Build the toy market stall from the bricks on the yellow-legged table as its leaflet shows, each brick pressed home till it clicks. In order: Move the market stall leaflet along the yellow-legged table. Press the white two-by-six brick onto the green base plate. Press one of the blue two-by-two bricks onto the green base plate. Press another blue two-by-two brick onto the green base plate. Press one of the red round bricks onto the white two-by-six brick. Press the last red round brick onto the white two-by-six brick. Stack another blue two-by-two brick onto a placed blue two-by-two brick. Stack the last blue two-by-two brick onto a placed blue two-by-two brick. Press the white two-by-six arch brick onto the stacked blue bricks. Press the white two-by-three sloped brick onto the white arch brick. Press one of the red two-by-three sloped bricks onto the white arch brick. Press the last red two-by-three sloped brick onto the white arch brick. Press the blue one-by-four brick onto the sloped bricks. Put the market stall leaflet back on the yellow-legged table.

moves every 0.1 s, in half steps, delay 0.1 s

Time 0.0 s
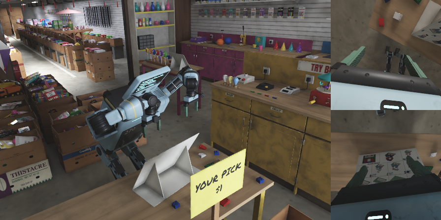C522 R474676592500600500565500576110e412636550 L539673662500600500436500423110e537621738

hold
R500494500e509516495 L500494500e492486501
R500480500e525534488 L500480500e478458501
R498464500e535536489 L498462500e470436502
R498452500e536524495 L498448500500500498500e470430500
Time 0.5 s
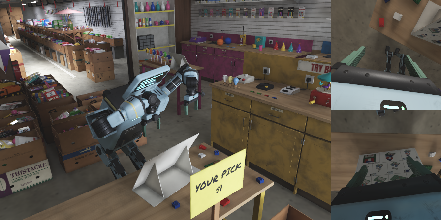C522 R473671592500600500565500576110e416641548 L539669662500600500436500423110e533614738

R500448502e533512501 L500446500e474434500
R500452500e525502504 L502454502e478442499
R502460500500500500500e513488504 L502462500e484448498
R502468500e503474504 L500468498e488450498
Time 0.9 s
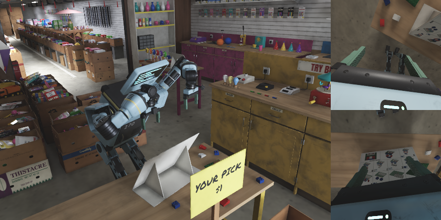C522 R473661592500600500565500576110e422641549 L539658662501600500436500424110e528601738

R500480500e496474503 L502478500e491458495
L502492500e495478497
Le498494498
hold
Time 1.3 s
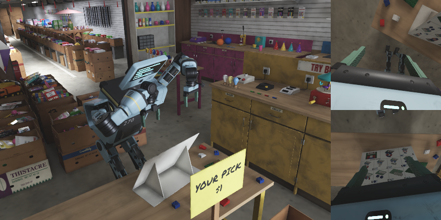C522 R474659592500600500565500576110e421638549 L539656662501600500436500423110e527595737

R500498500 L500498500
hold
hold
B501497500
B503493500
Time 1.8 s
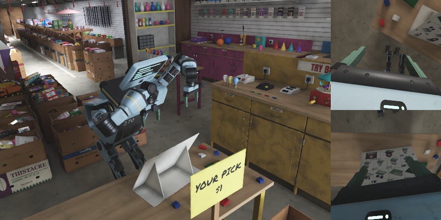C522 R474658592500600500565500576110e421638549 L539656662501600500436500423110e526595737

R500500498 B504489500
B506485501
B507481501
B509478501
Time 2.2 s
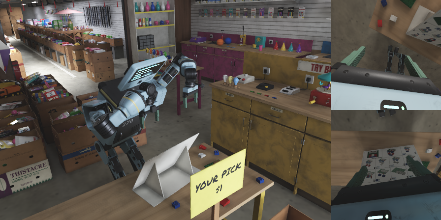C522 R472658586500600500565500576110e419638543 L537656656501600500436500423110e524595731

B510475500
B511472501
B511469501
B512467501
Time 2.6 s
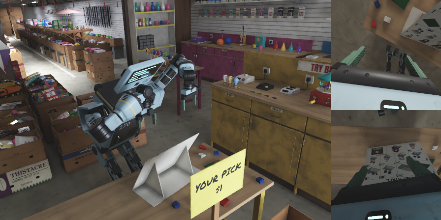C522 R468658576500600500565500576110e416638534 L533656646501600500436500423110e521595723

B514465501
B515463501
B515462501
B514462501
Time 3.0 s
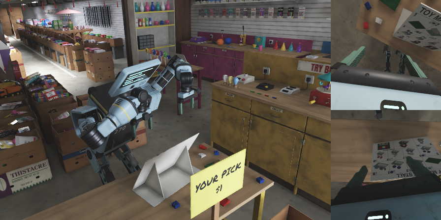C522 R463658560500600500565500576110e411638519 L528656630501600500436500423110e516595708

B514462502
B515462502
B515462501
B514463501
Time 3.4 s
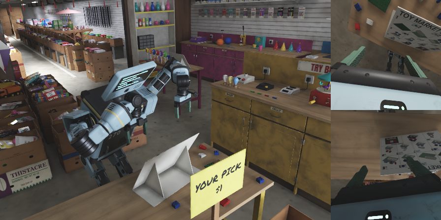C522 R457658542500600500564500577110e405638498 L521656612501600500437500423110e508595687

B513465501
B513467501
B512469501
B511471501
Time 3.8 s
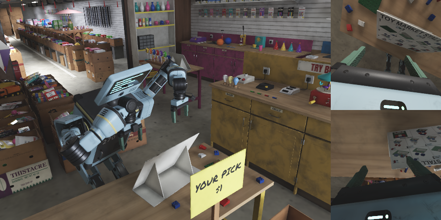C522 R452658527500600500564500577110e400638483 L516656598501600500437500423110e503595673

B510474501
B509477500
B507481500
B506485501
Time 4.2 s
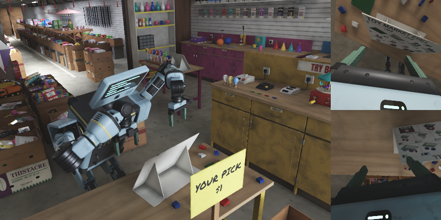C522 R449658516500600500564500577110e397638473 L513656587501600500437500422110e500595663

B505489501
B503492500
hold
hold
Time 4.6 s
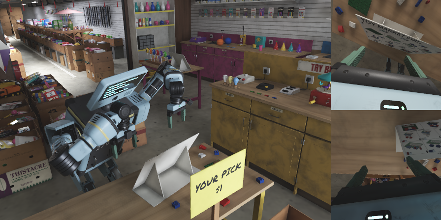C522 R448658513500600500564500577110e396638469 L512656584501600500437500422110e498595659

hold
hold
hold
hold
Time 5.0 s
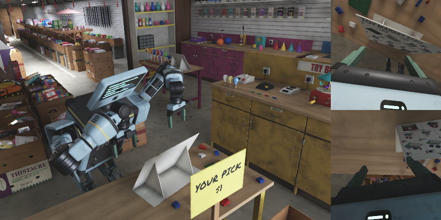C522 R448658513500600500564500577110e396638469 L512656584501600500437500422110e498595659

hold
hold
hold
Re484476498
Re474452502
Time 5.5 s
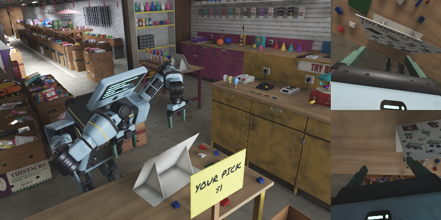C522 R448658513500600500564500577110e395636469 L512656584501600500437500422110e498595659

Re468446503
Re471448506
Re473448510
Re473452510
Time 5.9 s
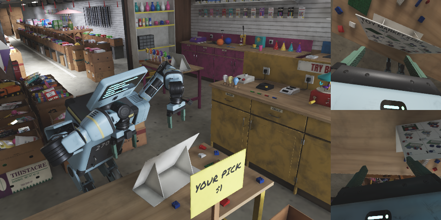C522 R448658513500600500564500577110e390628470 L512656584501600500437500422110e498595659

Re476450514
Re476450518
Re480456517
hold
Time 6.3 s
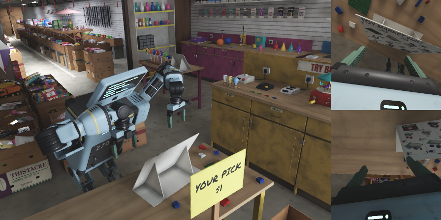C522 R448658513500600500564500577110e384615473 L512656584501600500437500422110e498595659

hold
hold
hold
hold
R507490503502506500460
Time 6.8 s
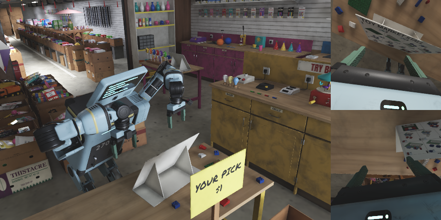C522 R448658513500600501564499577110e383614473 L512656584501600500437500422110e498595659

R516482510504514499460
R534484523510530501460
R550492535518544499460e535490519
R561502542522554501468e539494521
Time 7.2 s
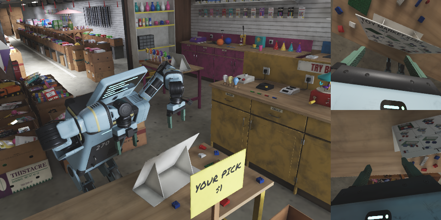C522 R453655517501600506575496565071e388612476 L512656584501600500437500422110e498595659

R565510543525560504500e545500520
R567516545525562506500e549506519
R569520546525560508500e549510519
R569522546528560512500e549514519
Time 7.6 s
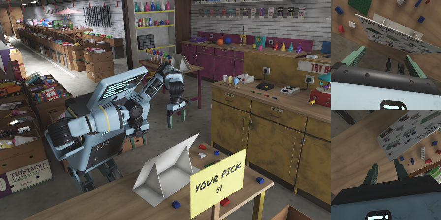C522 R467658526503597523596491525045e399613481 L512656584501600500437500422110e498595659

R567524545529560516500e552516521
R567526545527558518500
R567526547527556520500
R567526547528556524500
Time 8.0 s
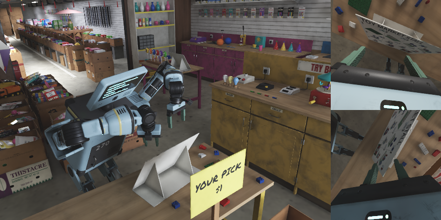C522 R482663536505591541598504480045e410617486 L512656584501600500437500422110e498595659

R567528545528554526500
R567530543526552528500
R563530541527548530500e550530535
R554526537524540527500e541530530
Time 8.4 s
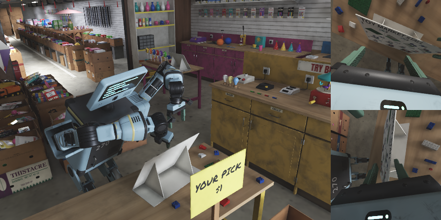C522 R496669546506582556579531447045e422624493 L512656584501600500437500422110e498595659

R543522528517530522500
R529518520512520514500
R516514512507512509500
R507506505
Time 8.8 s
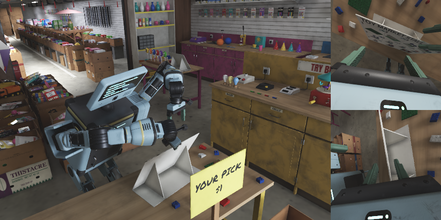C522 R504673551506576564563547438045e427629497 L512656584501600500437500422110e498595659

R502502502500502500500
hold
R500500498500500500500
hold
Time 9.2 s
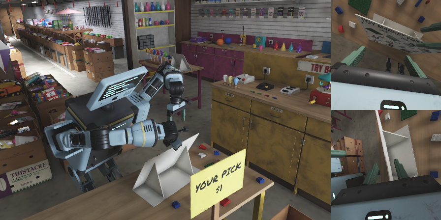C522 R505674552506576565560549437045e428630497 L512656584501600500437500422110e498595659

hold
R499504504
R499510508
R498518514500502500500
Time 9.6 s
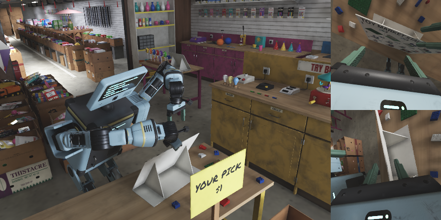C522 R505675552506575565560549437045e428630497 L512656584501600500437500422110e498595659

R499526520
R501530524
R502532528
R503528524
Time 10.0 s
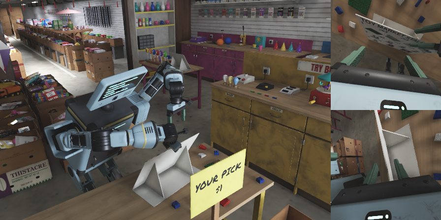C522 R505680557507575565560550437045e429633498 L512656584501600500437500422110e498595659

R501522520
R502514514
R501508508
hold
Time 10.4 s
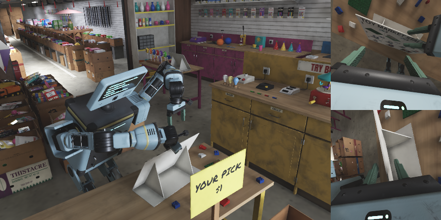C522 R506685560507576565560549437045e430634499 L512656584501600500437500422110e498595659

hold
R500500500500500500460
R500500500500500500460
R500500500500500500460
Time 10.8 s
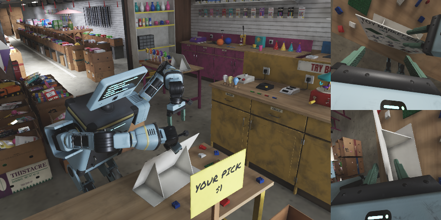C522 R506685561507576565560549437030e430634499 L512656584501600500437500422110e498595659

R500500500500500500470
hold
hold
R500498500
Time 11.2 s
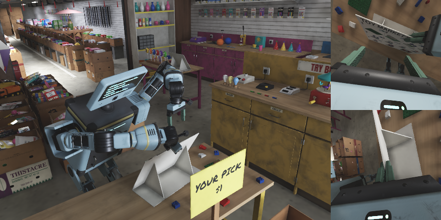C522 R506685561506575565560550437003e430634499 L512656584501600500437500422110e498595659

R500490500
R497480496
R481476483
R463478465
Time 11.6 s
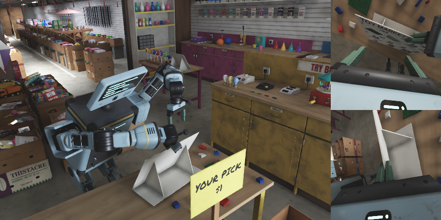C522 R504682559507576565560549437003e429632498 L512656584501600500437500422110e498595659

R448486449502500500500e450480447
R441494440e441482442
R438498438
R436498439
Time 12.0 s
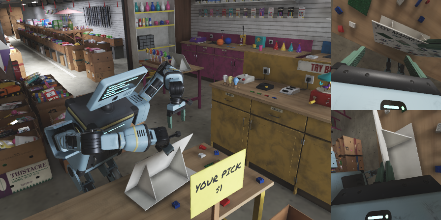C522 R492680547508575565560549437003e417629486 L512656584501600500437500422110e498595659

R436500439
R436498439
R436498439e433496459
R438498438
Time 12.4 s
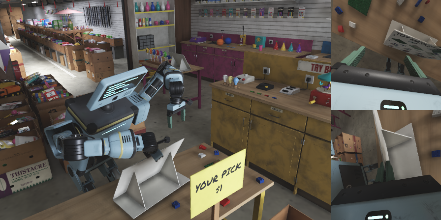C522 R478680534507575565560549437003e402628475 L512656584501600500437500422110e498595659

R438498438
R436500439
R436498439
R436498439e432504478
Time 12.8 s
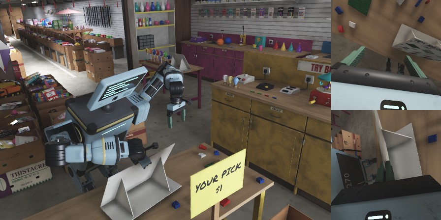C522 R465680521507575565560549437003e387630468 L512656584501600500437500422110e498595659

R438498438
R439500440
R438500438
R436498439e436508491
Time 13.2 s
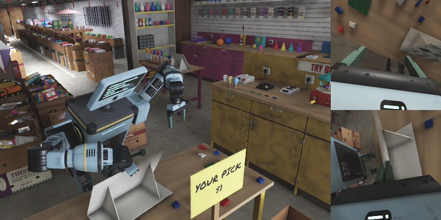C522 R451680507507575565560549437003e372632464 L512656584501600500437500422110e498595659

R436496439
R437498441500498502500
R436498439
R438498438
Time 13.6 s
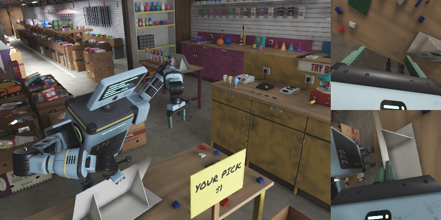C522 R437680494506576565560549437003e358635463 L512656584501600500437500422110e498595659

R441498440
R444500446e450510505
R455510458
R472518472
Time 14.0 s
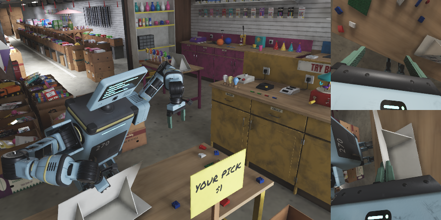C522 R425681483506576565560549437003e348638463 L512656584501600500437500422110e498595659

R488520486
R497518496500500500527
hold
hold
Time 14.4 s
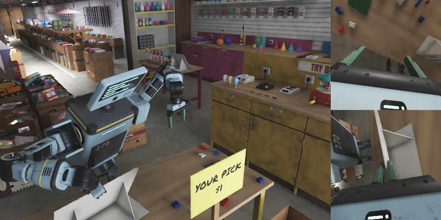C522 R424685481506576565561549437024e346640463 L512656584501600500437500422110e498595659

hold
hold
R499494494
R498486488
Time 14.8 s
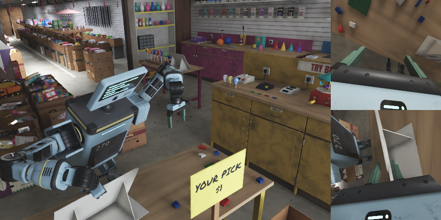C522 R424685481506575565560549437030e346640463 L512656584501600500437500422110e498595659

R499472478
R497464468
R497464466
R498468472
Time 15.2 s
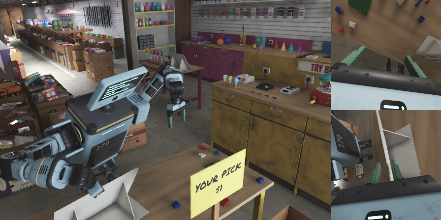C522 R423678474506575565560549437030e348638463 L512656584501600500437500422110e498595659

R497476480
R498484488
hold
hold
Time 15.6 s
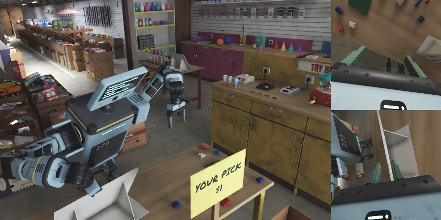C522 R423674471506575565560549437030e348637463 L512656584501600500437500422110e498595659

hold
R500492500500500500532
R500480500
R500464500e503482504
R500452500e505474505
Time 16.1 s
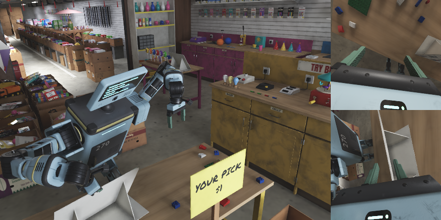C522 R423671471506575565560549437055e349635464 L512656584501600500437500422110e498595659

R500448500
R500456500
hold
hold
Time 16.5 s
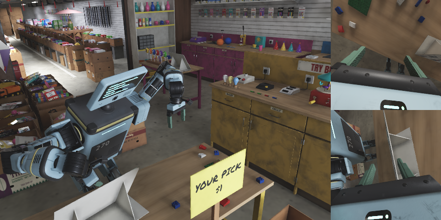C522 R423661471506576565560549437062e350632464 L512656584501600500437500422110e498595659

hold
R500502500
hold
R500502500
hold
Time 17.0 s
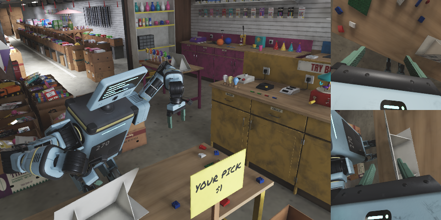C522 R423662471506575565560549437062e350632464 L512656584501600500437500422110e498595659

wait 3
B500503500
B500506500
B500508500
B500511500
